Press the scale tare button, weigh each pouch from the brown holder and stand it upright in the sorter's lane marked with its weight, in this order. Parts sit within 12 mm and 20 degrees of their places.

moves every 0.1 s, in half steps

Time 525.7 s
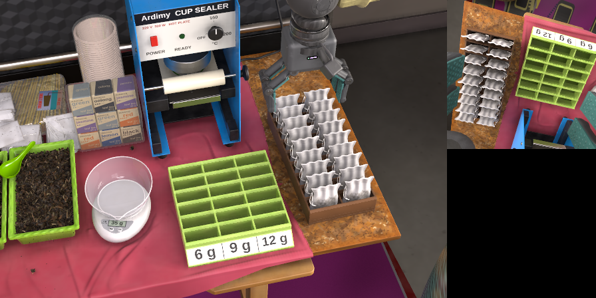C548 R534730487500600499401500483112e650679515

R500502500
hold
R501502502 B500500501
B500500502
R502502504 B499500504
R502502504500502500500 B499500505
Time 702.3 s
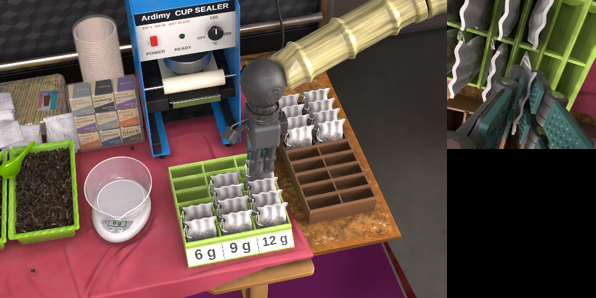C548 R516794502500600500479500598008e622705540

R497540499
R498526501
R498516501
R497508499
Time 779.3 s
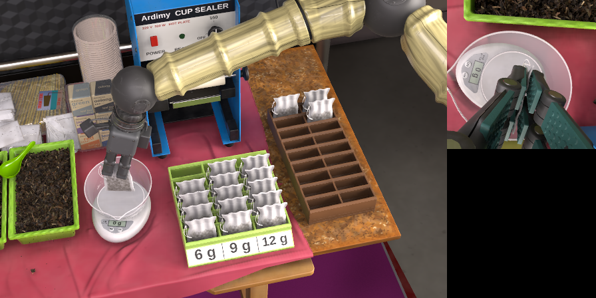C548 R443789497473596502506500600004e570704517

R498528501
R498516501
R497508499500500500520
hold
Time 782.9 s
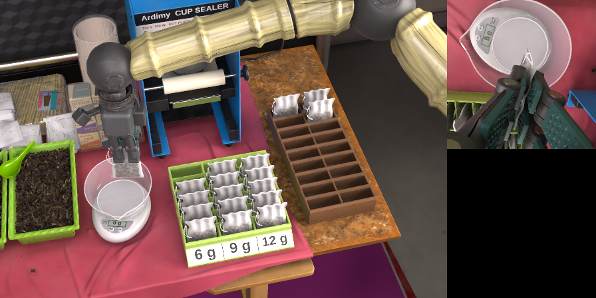C548 R451776498500600501500499600005e565701511

R598482520500478500500
R608492524498476501500
R603500522497480499500
R587502517499482498500
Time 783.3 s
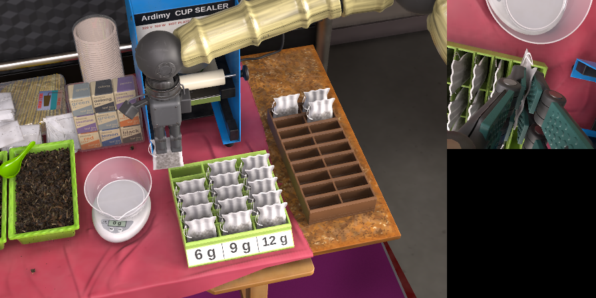C548 R473774502499600500484500599005e586696523

R557504511499486498500
R529508503
R503510496500496496500
R495508494
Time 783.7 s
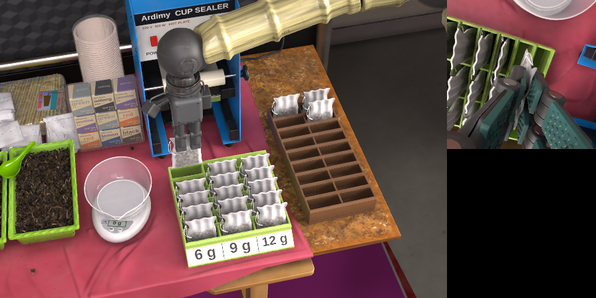C548 R479774503500600500478500598005e592696526

hold
hold
hold
hold
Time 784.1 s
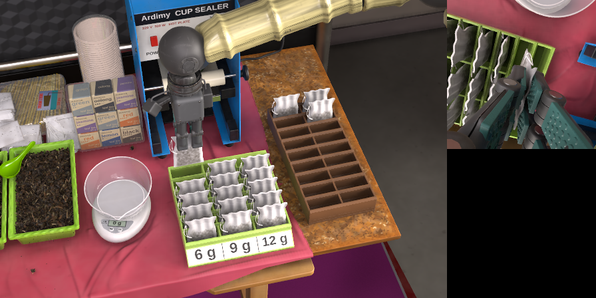C548 R480774503499600500478500598005e592696527

R490504494
R490504494
R494504496
hold
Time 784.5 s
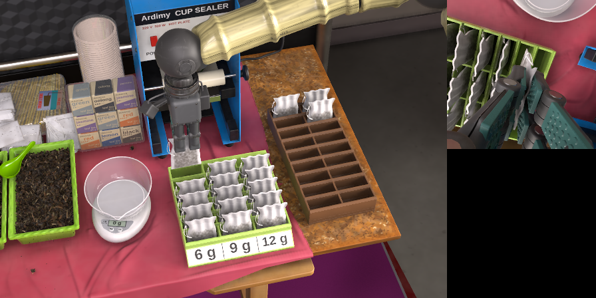C548 R479774502500600500478500598005e591696526

hold
hold
R500518504
R505538509
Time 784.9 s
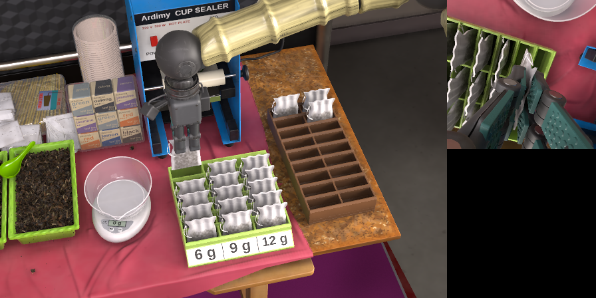C548 R479776503500600500478500598005e591697526

R502558508
R500566504
R496564500
R497558499
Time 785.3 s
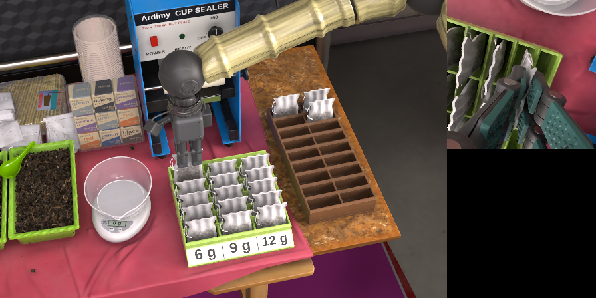C548 R479789503500600500478500598005e590701528

R497556499
R498552501
R498542501
R497530499
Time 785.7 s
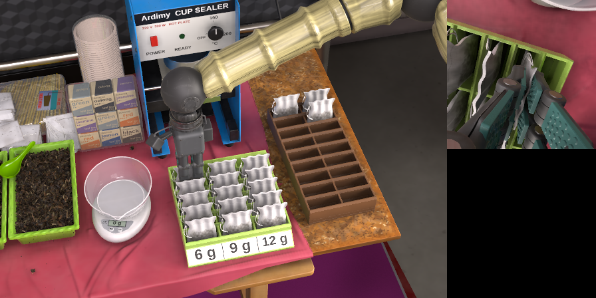C548 R480799504500600500478500598005e588706529

hold
R497508499
hold
hold
R496508500500500500514
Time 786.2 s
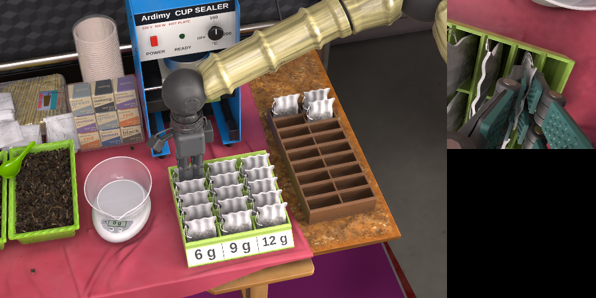C548 R480799503499600500478500598005e588706529

hold
hold
hold
R498488501
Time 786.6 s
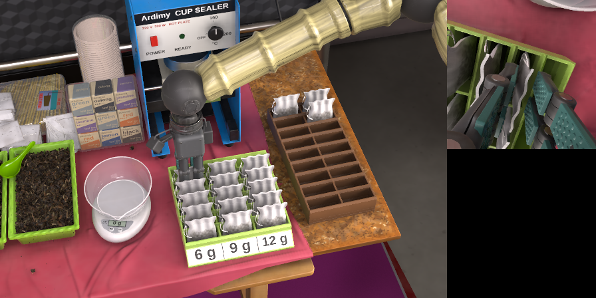C548 R480799503499600500478500598020e588706529

R498470501
R500454500
R507446501
R522454509
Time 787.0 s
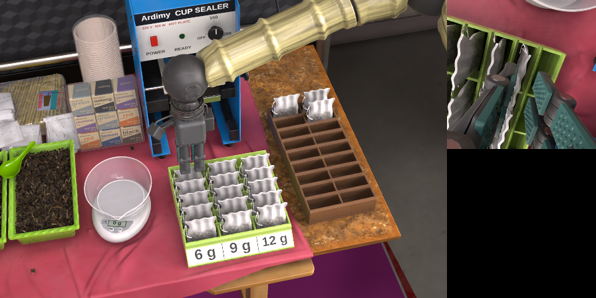C548 R481789504499600500478500598020e591702529

R547468521
R572486531
R587496539
R594502540
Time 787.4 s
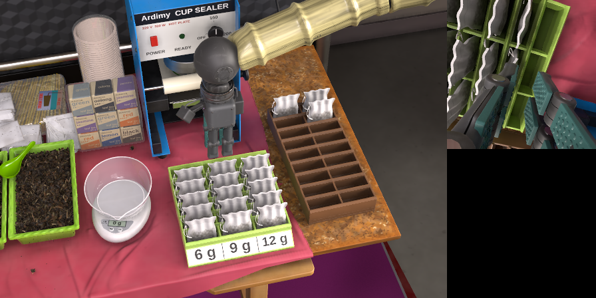C548 R497785511499600500478500598020e606700534

R597504541501498497500
R596504543
R596504548e632532534
R591504555
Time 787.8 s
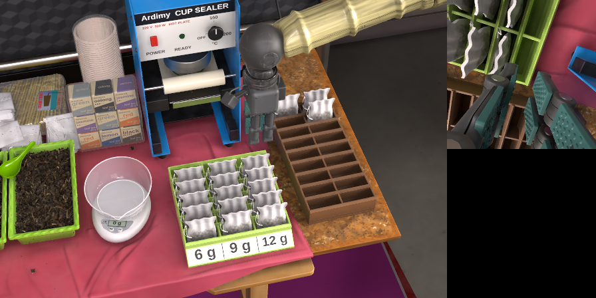C548 R518785520499600500477499597020e628704540

R585504562
R582504568
R579504572
R575504577
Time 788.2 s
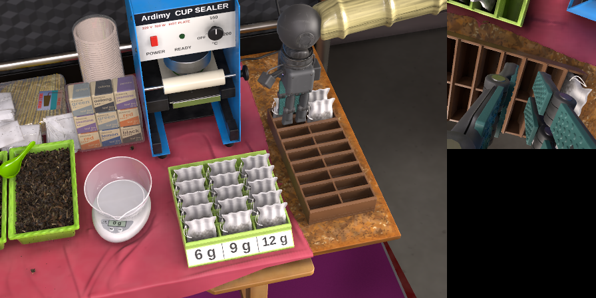C548 R536786535499600500477500597020e650711544

R573502577501498497500
R568506568
R557512559
R540520543
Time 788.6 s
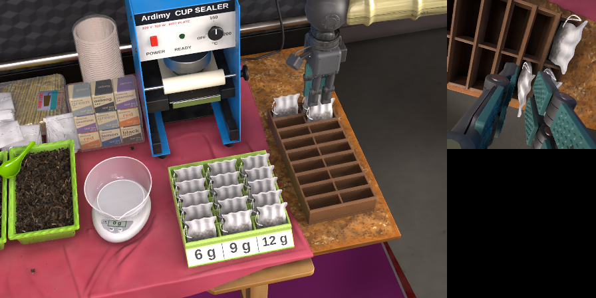C548 R550787548499600500476500597020e666719544

R522524525
R507520510
hold
hold
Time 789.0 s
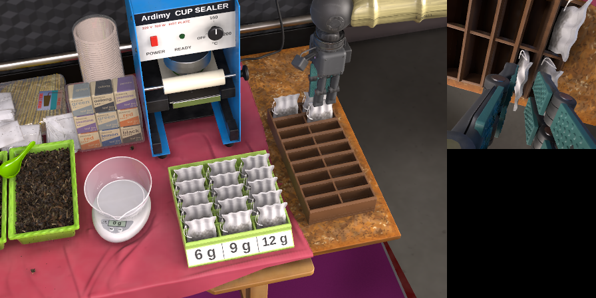C548 R552790551500600500476500597020e669722544

hold
R498514501
R499530503
R499540503
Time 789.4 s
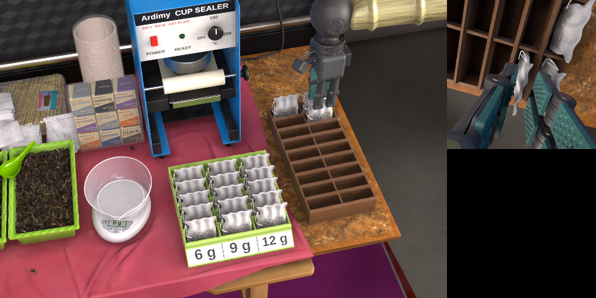C548 R553793551500600500476500597020e669722544

R498542501
R497534499
R497522499
R498512501
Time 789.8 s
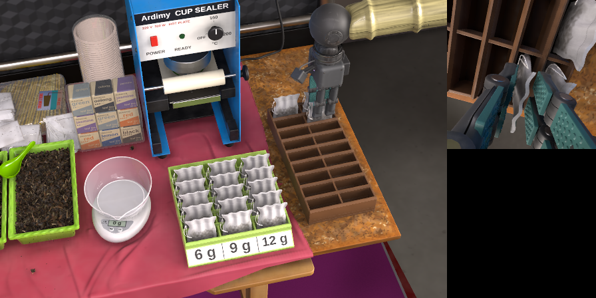C548 R553799551500600500476500597020e668724545

R498508501
hold
hold
R497502499500500500486
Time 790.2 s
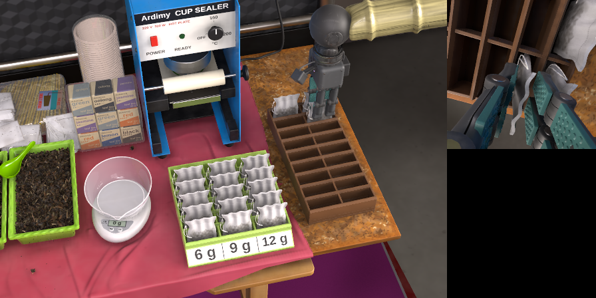C548 R553800551500600500476500597020e668724545

hold
hold
hold
R497498499
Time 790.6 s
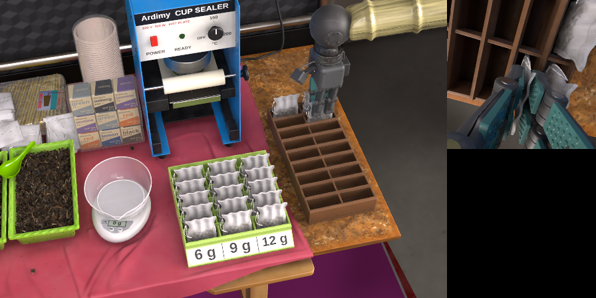C548 R553800551500600500476500597007e668724545

R497480499e528516497
R497456499e529512496
R497432499e529504494
R497418499
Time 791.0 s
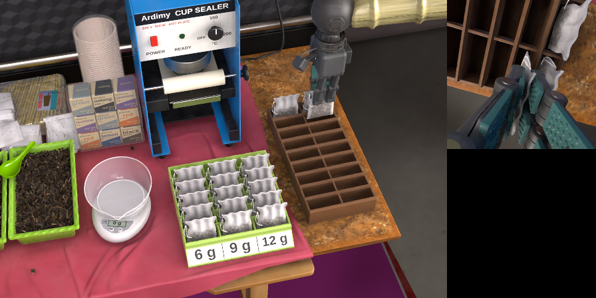C548 R553788551499600500476499597007e669723544

R497422499
R494432496
R482448482
R466462464499502498500
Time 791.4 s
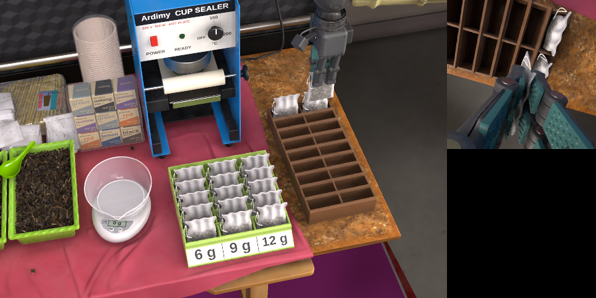C548 R550775549499600500476500597007e668718543

R446478442499506498500
R429490426500508500500
R422498416500508500500
R421500415500508500500
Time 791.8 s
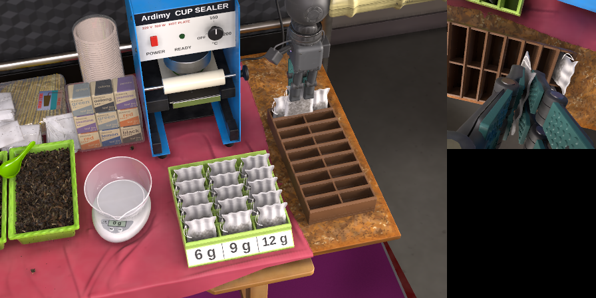C548 R536772533500600500482500598007e654708542

R415502420500508500500
R409502427498508501500e433474491
R402504440498508501500
R394504450499508503500
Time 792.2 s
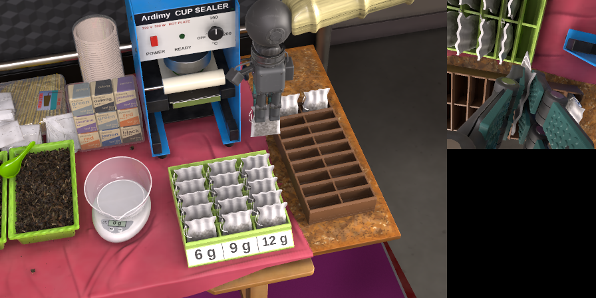C548 R517772519501600500488500599007e633699539

R390502459501508502500
R388502465501508502500
R388502469499508503500
R388504469498510501500
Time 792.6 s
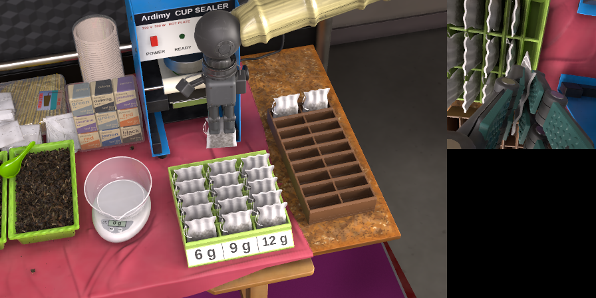C548 R494772511500600500494500600007e609694532

R388502469501508502500
R385502468501508502500
R388504469501508502500
R389504471501508502500
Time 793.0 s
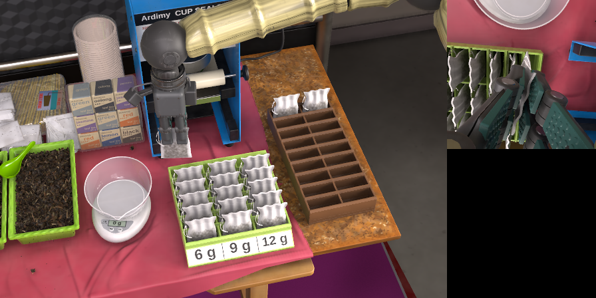C548 R470772504501600500500500600007e586694523

R391504470501508502500
R395506470501508502500
R407514475501508502500
R421522482501506502500
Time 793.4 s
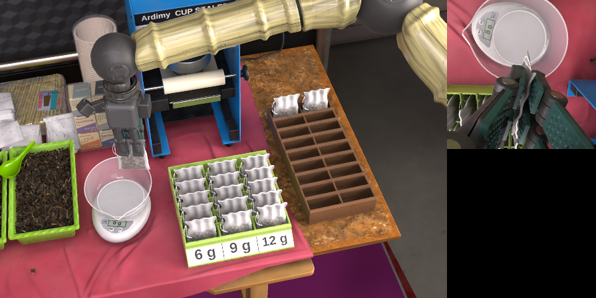C548 R450773498501600500506500600007e566698511

R443532489501504502500
R461536493
R479534499
R492524502
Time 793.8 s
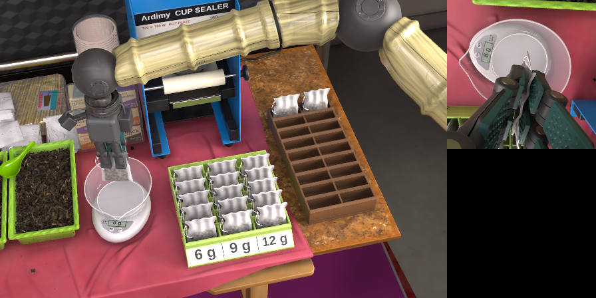C548 R442780496500600500507500600007e558703507

hold
R502504504
R503500505
hold
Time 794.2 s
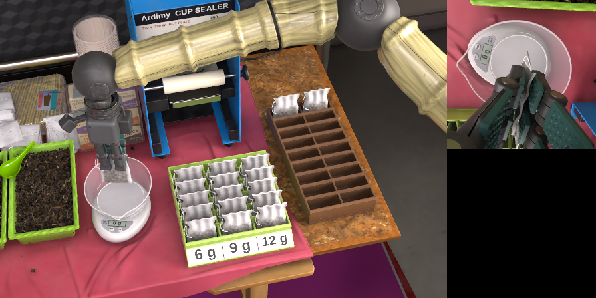C548 R442781496500600501507500600007e560703508

hold
hold
R501502502
R503502501500502500500
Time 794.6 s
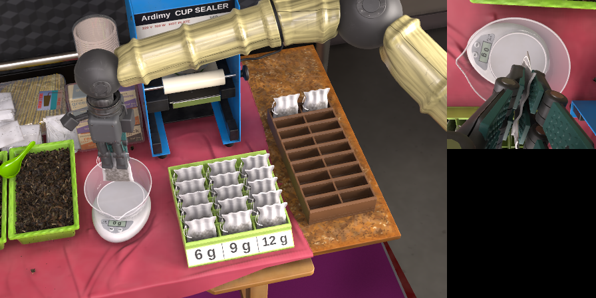C548 R443780497500600500507500600007e561703509

hold
R497504499
hold
hold
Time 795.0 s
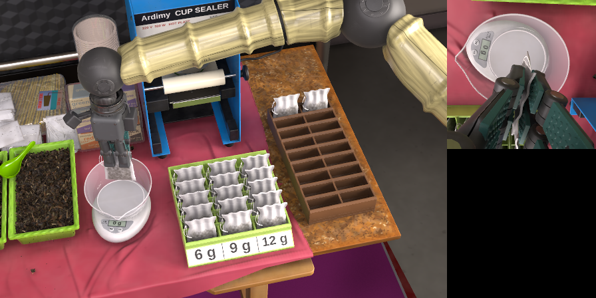C548 R444780498499600500508500600007e560703508

R491522496
R491540496499498498500
R489554496
R493552499
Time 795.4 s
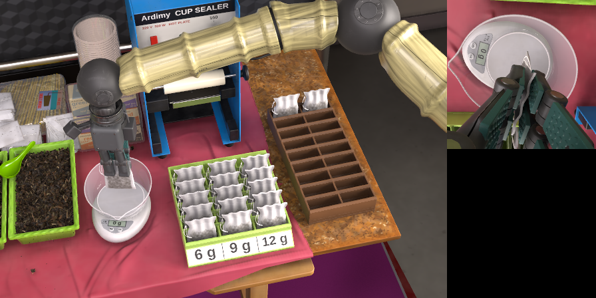C548 R443788497500600500507500600007e558707508

R496538502
R501526502
R502516504
R502506504500498500519
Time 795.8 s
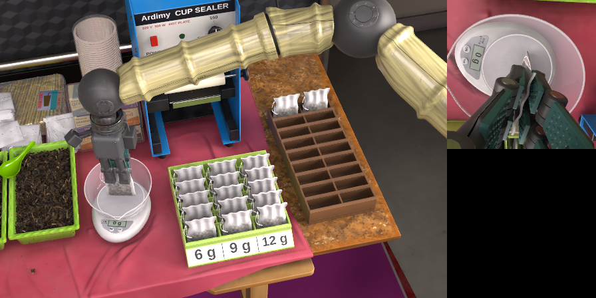C548 R443792497500600500507500600007e558709509

hold
hold
R500504500
hold
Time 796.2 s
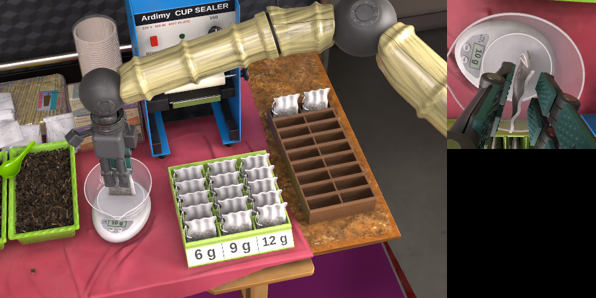C548 R443792497500600500506500600026e559708510

hold
hold
hold
hold
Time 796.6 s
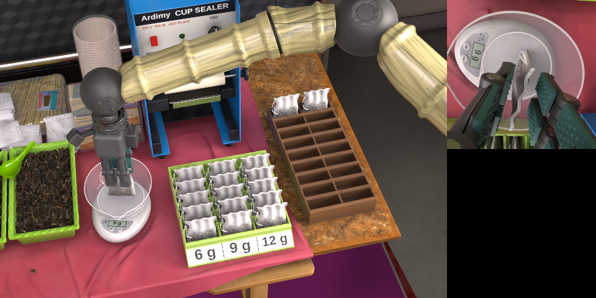C548 R444792497500600500506500600026e559709510

hold
hold
hold
hold
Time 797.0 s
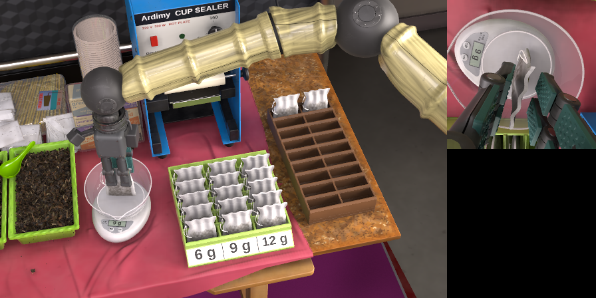C548 R444792497500600500506500600026e557709509

hold
hold
R493504499
R492506497
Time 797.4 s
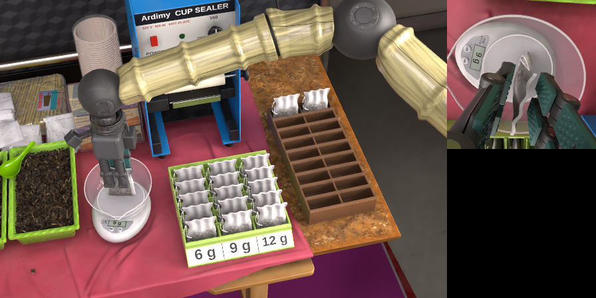C548 R443793497500600500506500600026e557709508

hold
hold
hold
R498502501
R498504501500500500480
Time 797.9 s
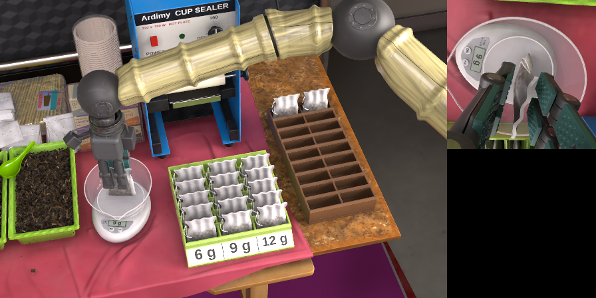C548 R442793497500600500506500600026e557710508

hold
hold
hold
R497502499
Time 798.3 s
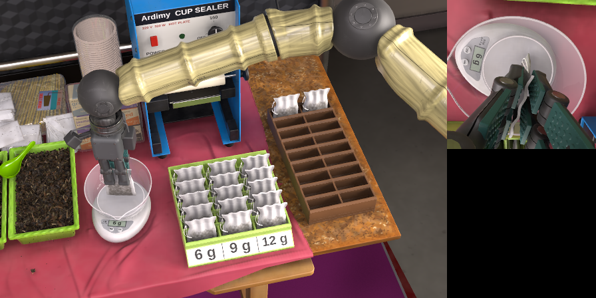C548 R443793497500600500506500600008e557710508

R496486500
R496466500
R503448501
R515436503500498500500
